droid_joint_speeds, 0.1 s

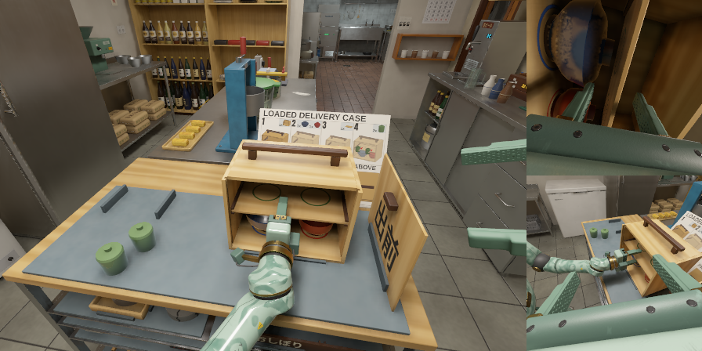R joints 47 52 -1 129 -102 90 -52, 420 -185 1202, 35 85 -40, 93 -27 25, 110. L joints 26 -7 -30 84 -56 -38 -15, 646 37 947, 100 -1 0, 0 0 100, 60. Torso joints 315. Base. Head 9 33. Camera 163 13 1370, 83 12 -55, 15 -99 0

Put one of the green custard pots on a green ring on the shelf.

[0.00, 0.00, 0.00, 0.00, 0.00, 0.00, 0.00, 0.00, -0.01, 0.00, 0.00, 0.00, -0.01, 0.00, 0.00, 0.37, 0.000, 0.000, 0.000, 0.00, 0.00, 0.00]
